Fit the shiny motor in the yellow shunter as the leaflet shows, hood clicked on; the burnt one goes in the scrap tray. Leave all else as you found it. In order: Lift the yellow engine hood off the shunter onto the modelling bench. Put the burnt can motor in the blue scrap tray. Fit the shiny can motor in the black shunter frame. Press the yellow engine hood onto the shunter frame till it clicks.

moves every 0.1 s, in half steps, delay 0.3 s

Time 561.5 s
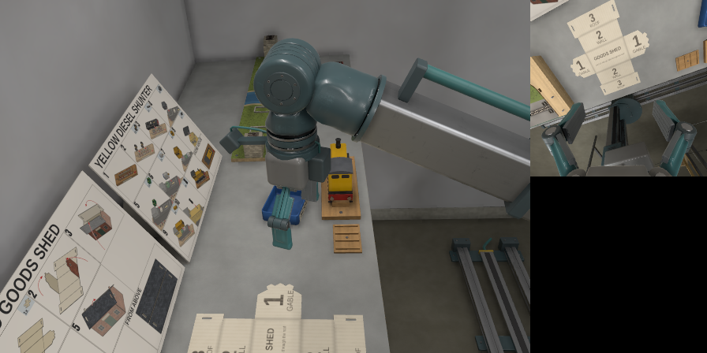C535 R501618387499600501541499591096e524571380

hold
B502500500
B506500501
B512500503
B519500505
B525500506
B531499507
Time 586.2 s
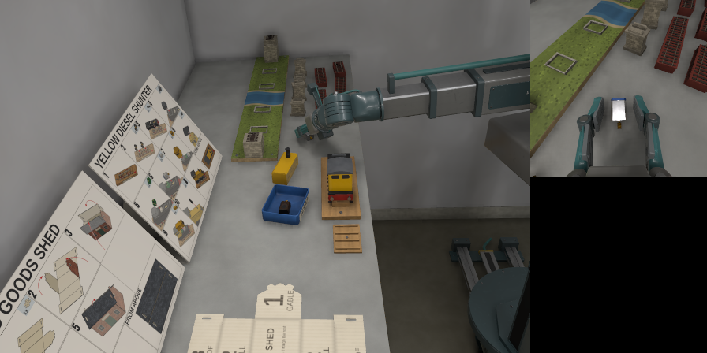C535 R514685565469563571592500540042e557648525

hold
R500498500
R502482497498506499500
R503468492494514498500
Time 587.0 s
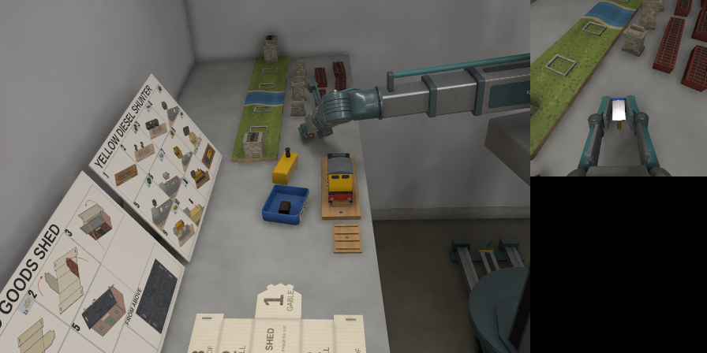C535 R515682564473565571594500535023e554643524

R516490465473570500500
R515488466473570503500
R513488465474570506500
R513488465474570508500
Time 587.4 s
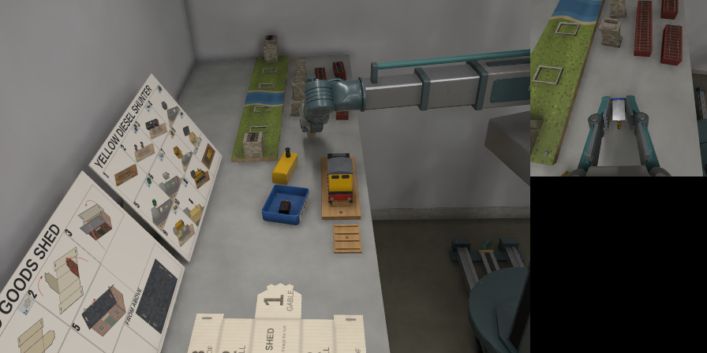C535 R517679559500575566600501499023e540636522

R511488464476570510500
R511488464476568512500
R511490464477568515500
R511488464480568518500
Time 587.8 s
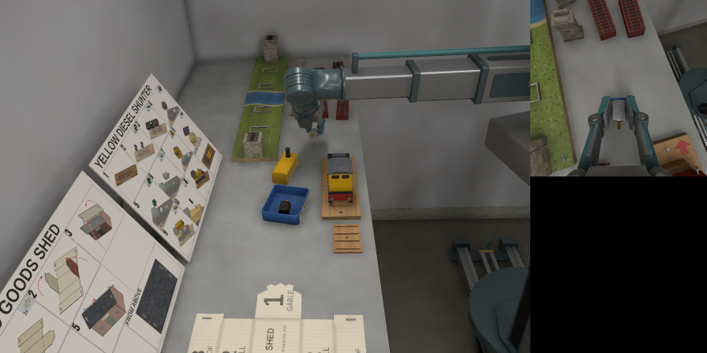C535 R519677553522585548590501457023e531629526

R510488463483570520500
R510488463486570519500
R510488465490572517500
R510486465493572513500
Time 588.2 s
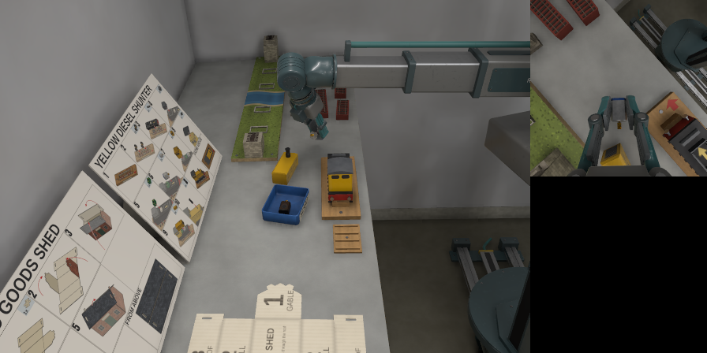C535 R521675546529592525564501423023e530624532

R510486463497574510500
R510486463500574507500
R510488463499574504500
R511488464499574502500
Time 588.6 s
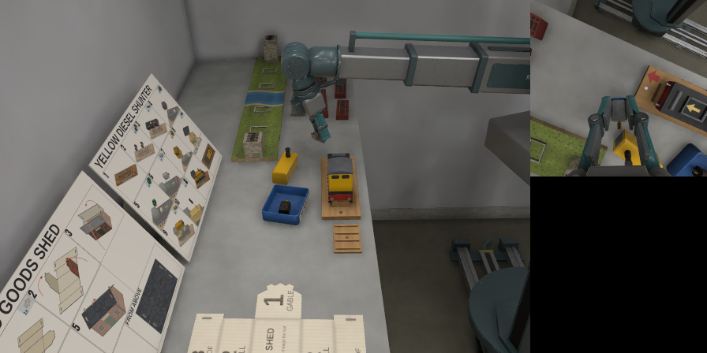C535 R523673540526596507525500403023e533620535

R511488464498574499500
R511486464498574496500
R510486463497574493500
R510486463494574491500
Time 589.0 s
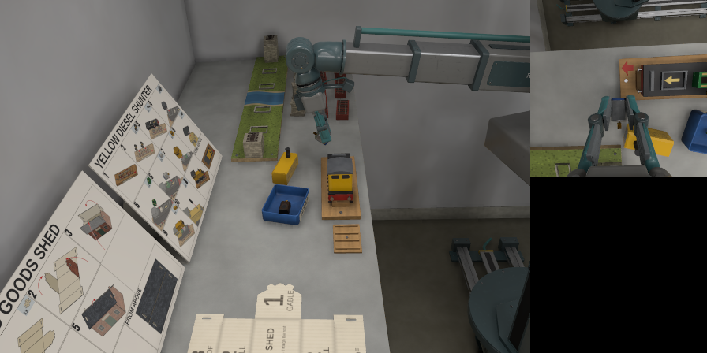C535 R525670533524597495479500402023e536618535

R510486463489572487500
R510486465483570485500
R509486467477568481500
R509486467471564479500
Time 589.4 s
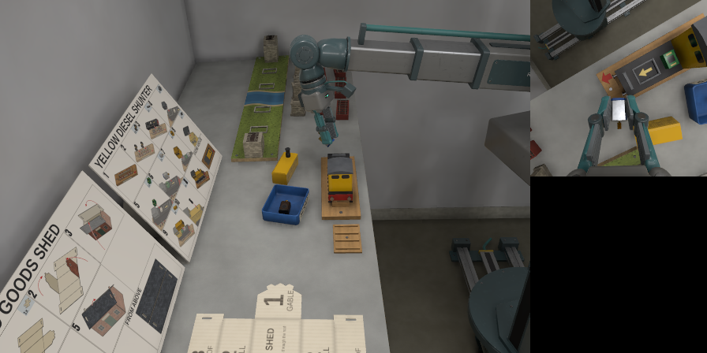C535 R527668526523596482438500421023e539617536

R509486467465562480500
R507486466462560485500
R508486469459562488500
R506488467458560490500
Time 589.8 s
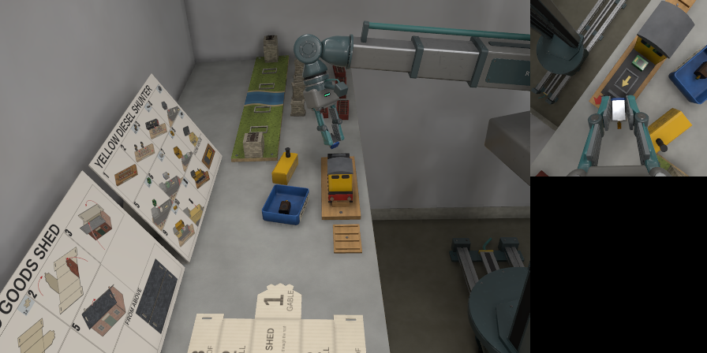C535 R528665520522589459412500453023e541619542

R505498472460558494500
R504512474464552499500
R503528482474536501500
R503538490487520501500
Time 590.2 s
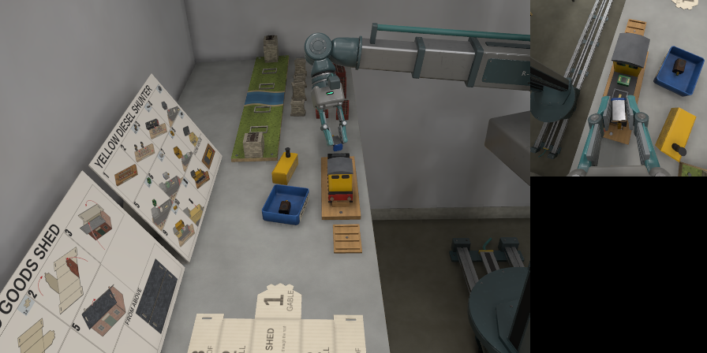C535 R530663514508574433401500488023e551625549

R500532497
hold
R500504500500500500500
hold
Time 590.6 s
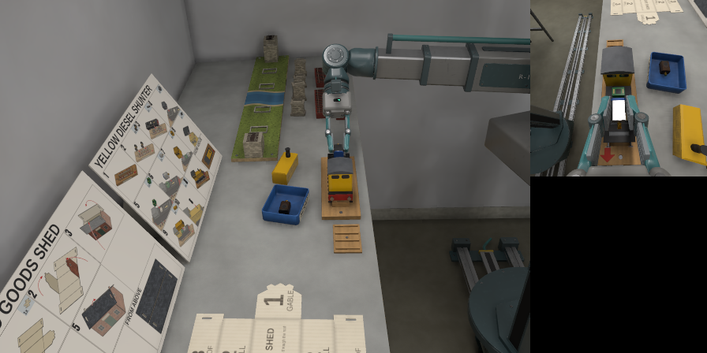C535 R530668511493563423400500509023e559634551

hold
R501510498499498502500
R503518500
R503522500
R502520501
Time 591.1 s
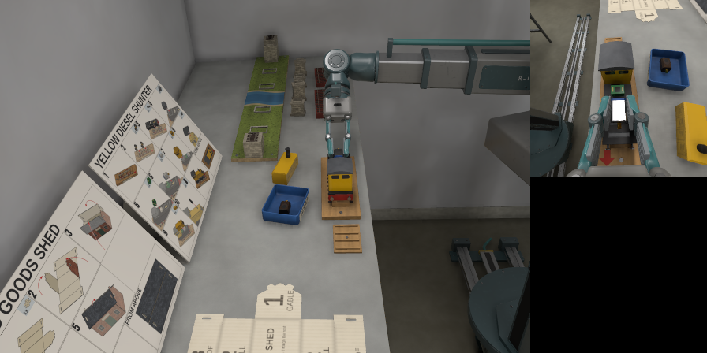C535 R530670511493563423400500509023e559635551

R500514500
hold
hold
R500502500500500500515
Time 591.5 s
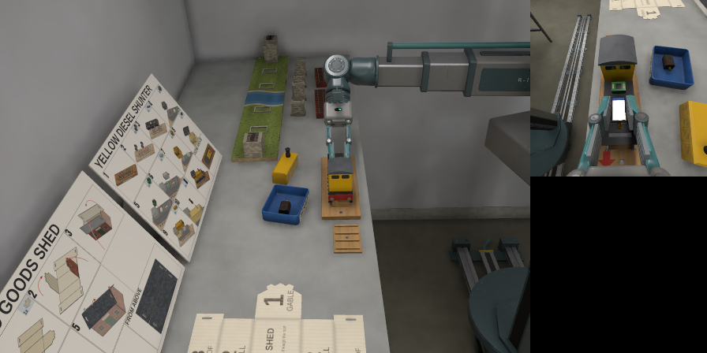C535 R531673511493563422400500509023e559638551

R500502500500500500517
hold
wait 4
R500498500
hold
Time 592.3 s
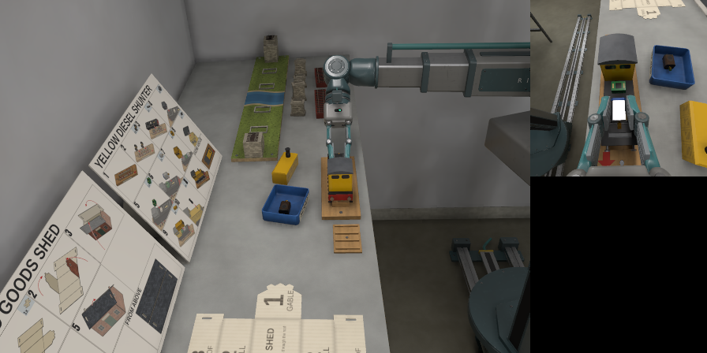C535 R531673511493563422400500509031e559638551

R498496499
R497480500
R490464503500502500506
R458462517500508500500
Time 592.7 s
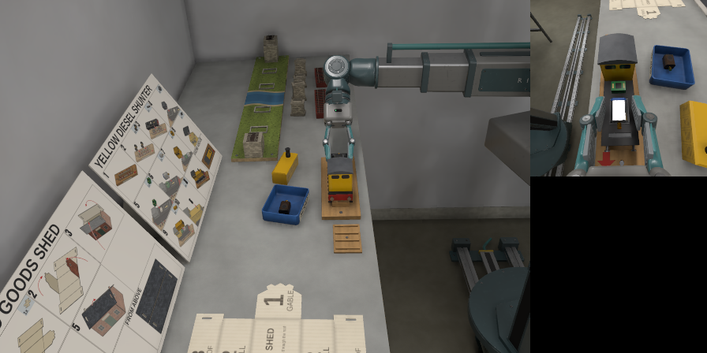C535 R531673511493563422400500509040e559638551

R422476530498516499513
R392492540498524499500
R382502543497526500506
R385510543497526500500
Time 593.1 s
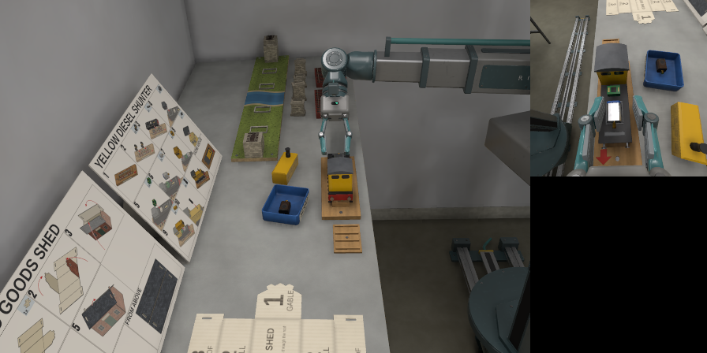C535 R524667513490563423401500513053e555633553

R394514542497524500500
R418520532499518502500
R448524521499512502500
R476518510
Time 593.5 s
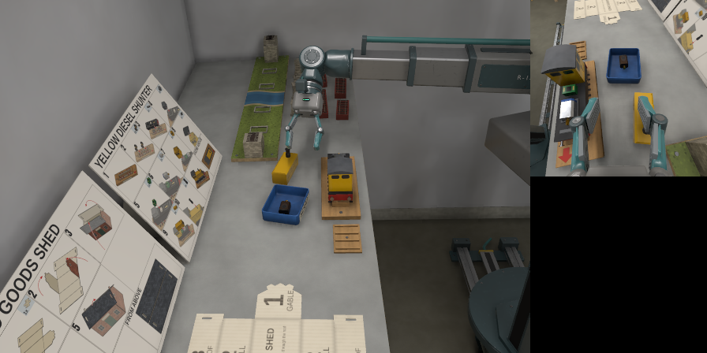C535 R504669521478561424404500528059e541634559

R490508503500504500500
hold
R500500500
hold
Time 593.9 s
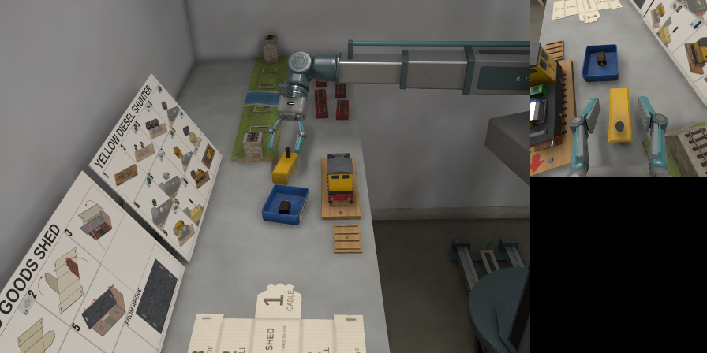C535 R497672524474561425406500533059e536637561

R500504500
R501516498
R501534496500500500497
R499552494
R497564493
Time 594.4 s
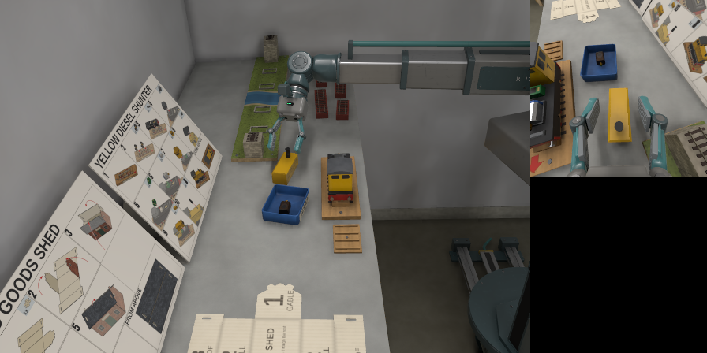C535 R497673524473561426406500534059e536638561

R496558495
R498546496
R500526497
hold
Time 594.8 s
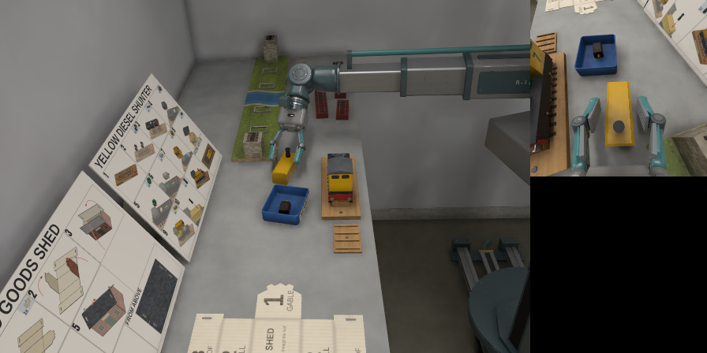C535 R496683523473561425406500534056e536647560

hold
R502500501502502501477
hold
R500500500
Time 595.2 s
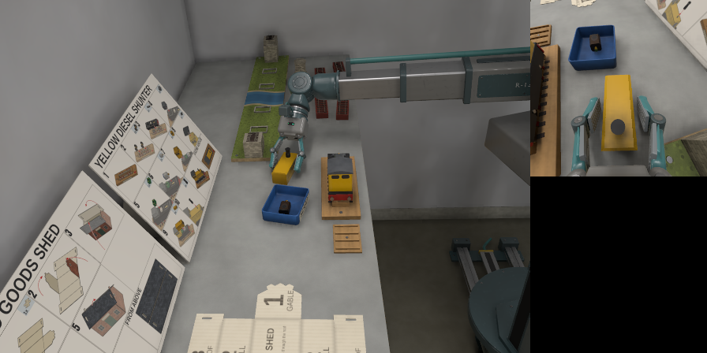C535 R496686522473561425406500534056e536650560

hold
hold
hold
R500498500
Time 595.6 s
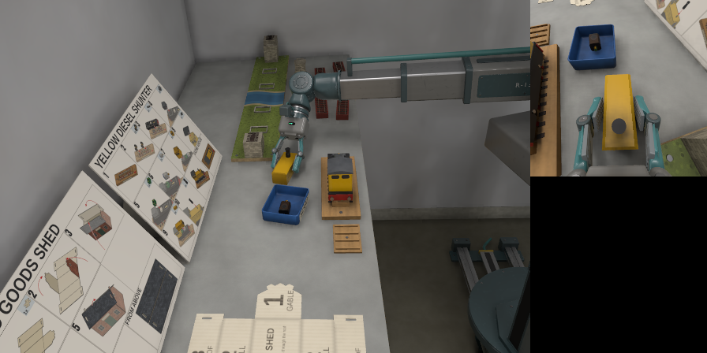C535 R496686522472561426406499535040e537649559

R503482500500498500500
R507462497
R520438492500496500500
R537420487500492500500
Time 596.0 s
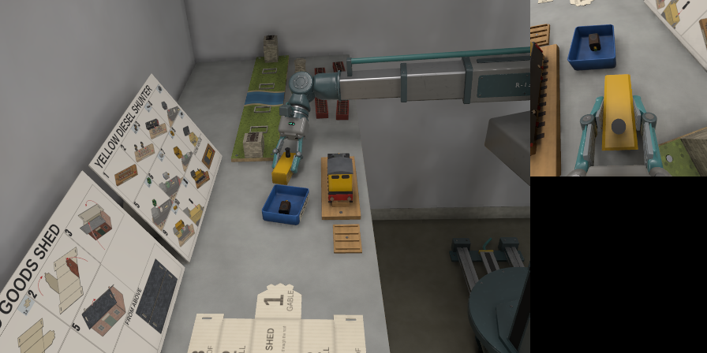C535 R496685522472561426406499534039e537649559

R557414479500488500500
R572416475500484500500
R584424469498482499500
R589430468498480499500
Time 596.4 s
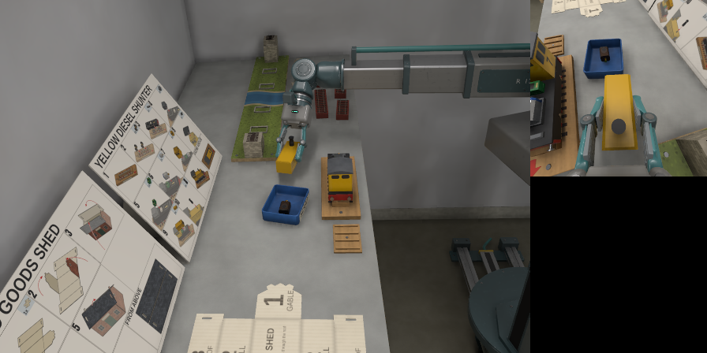C535 R502672520476562425405499530039e540638558

R593440466498478499500
R593456466500478500500
R581494470500480500500
R564528477500486500500
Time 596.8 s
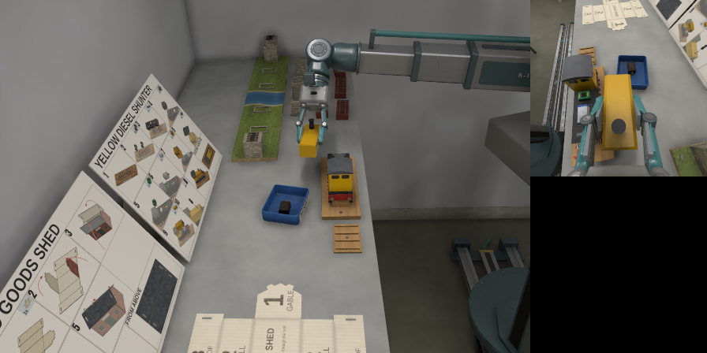C535 R518660515485562423402500519039e551627554

R537548487498492499500
R516546495
R503528500500498500500
R500512500
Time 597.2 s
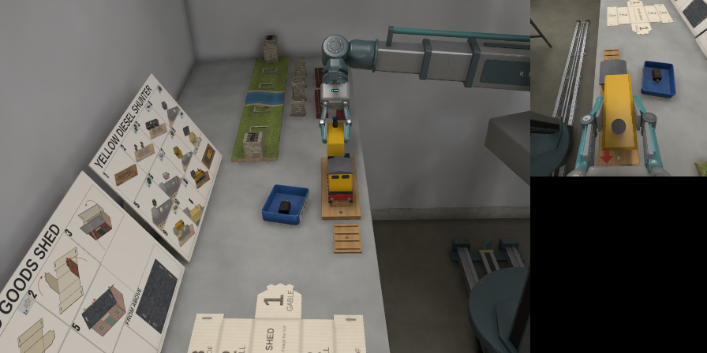C535 R530662510492561422400500510039e559629551

hold
hold
hold
R500518497
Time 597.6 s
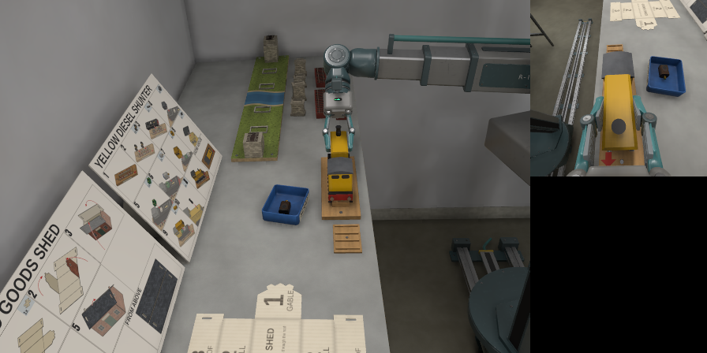C535 R531665510493561421400500509039e559632551

R499536494498500499500
R499546494
R499540494
R500534497
R500526497
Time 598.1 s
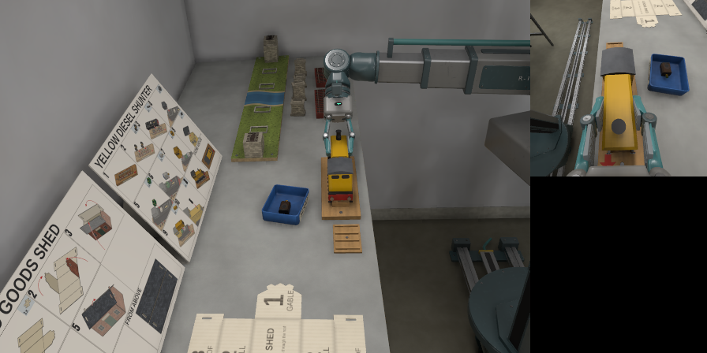C535 R530670509493561421400500509039e559636550

R500518500
hold
R500514500
hold
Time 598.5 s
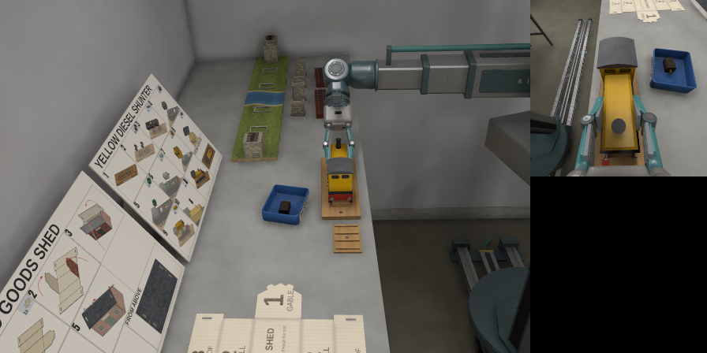C535 R530674509493561421400499509039e559639550

hold
R500508500
R500502500
R500500500
R500498500
hold
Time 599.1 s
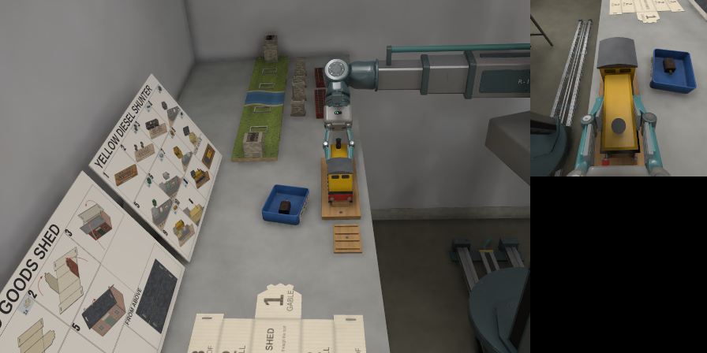C535 R530674509493560421400500509039e559639550

hold
hold
R500500500501500498508
R500502500501500498519
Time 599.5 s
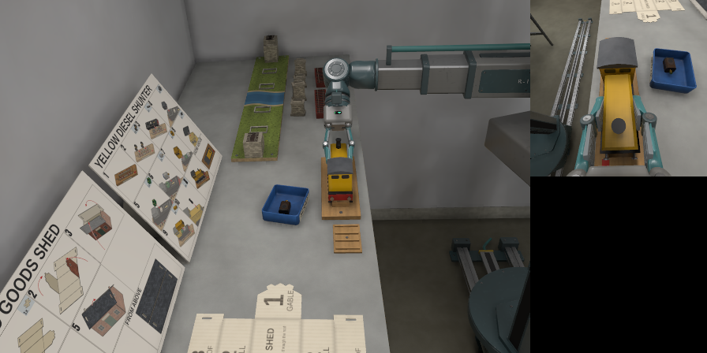C535 R530674509493561421400500509039e559639550

hold
hold
hold
hold
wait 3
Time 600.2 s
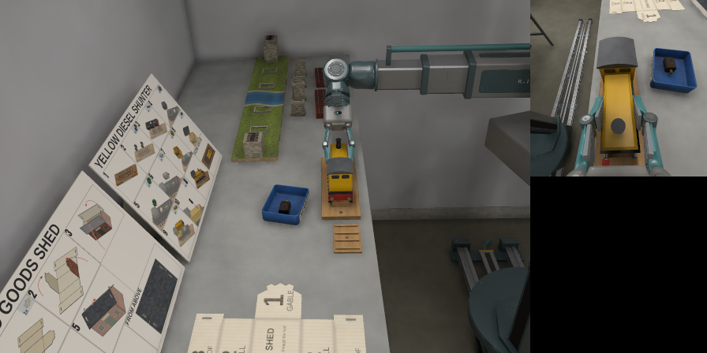C535 R530674509493561421400500509050e559639550

R500496500500500500504
R500482503
R500462510500500500507
R503438527
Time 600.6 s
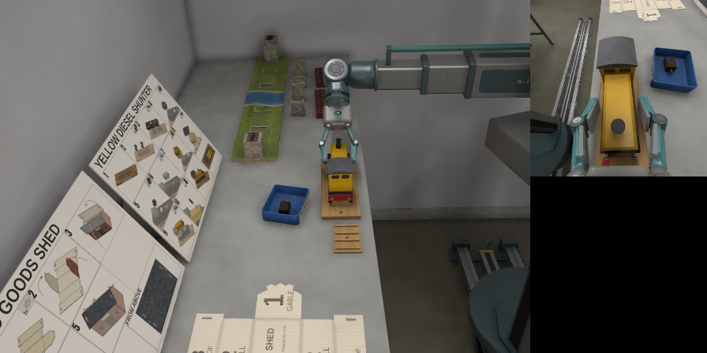C535 R530674509493561421400501509060e559639550

R504418542499500502510
R506412554
R505416558500500500506
R505434548
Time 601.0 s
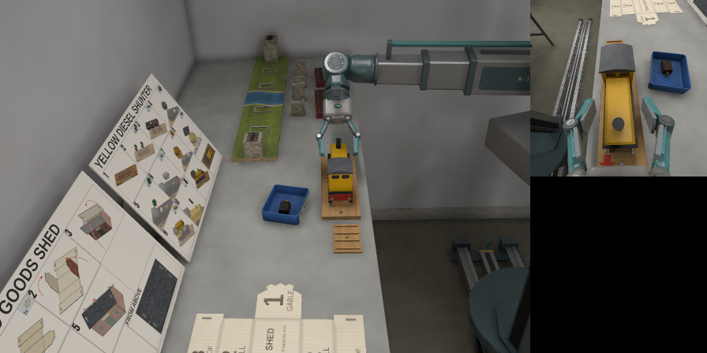C535 R531666512493561421400501509071e559631553

R503454537
R502476518
hold
hold
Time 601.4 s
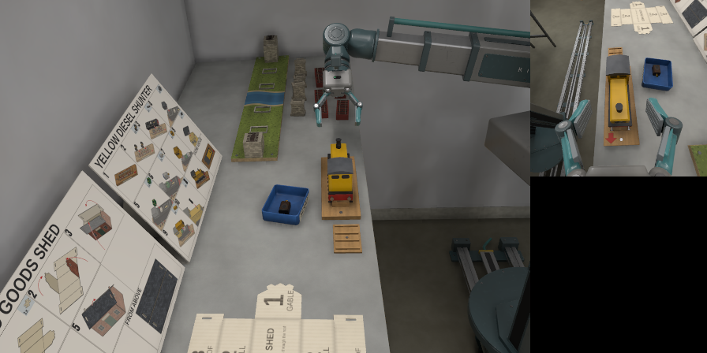C535 R531652521493561421400500509080e559620560

R500500500
hold
hold
hold
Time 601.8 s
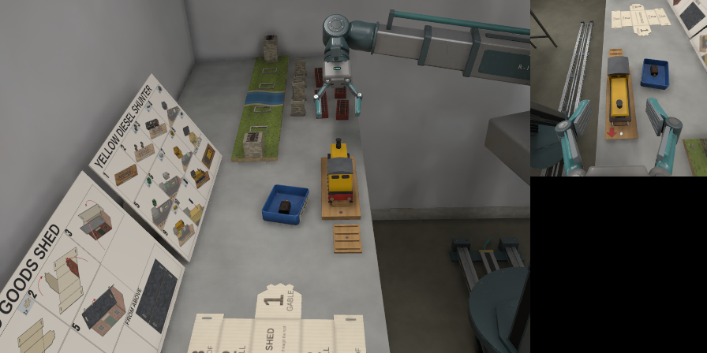C535 R531650523493561421400500509080e559619561

hold
hold
hold
hold
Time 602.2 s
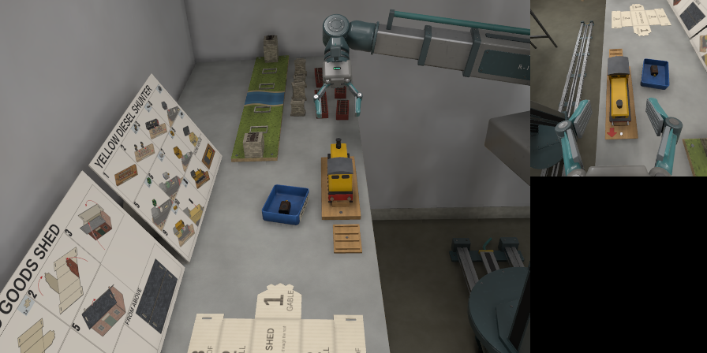C535 R532650523493561421400500509080e559619561

hold
hold
hold
hold
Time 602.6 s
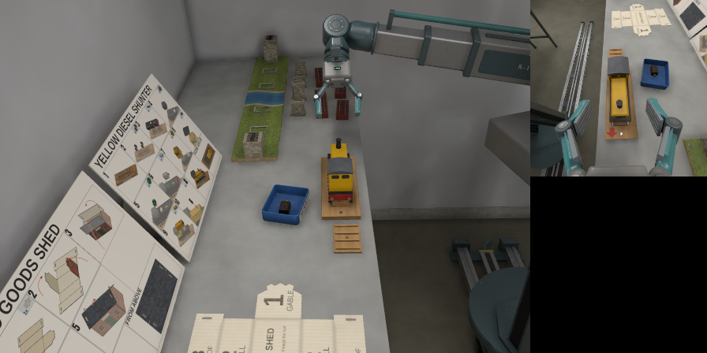C535 R532650523493561421400500509080e559619561

done
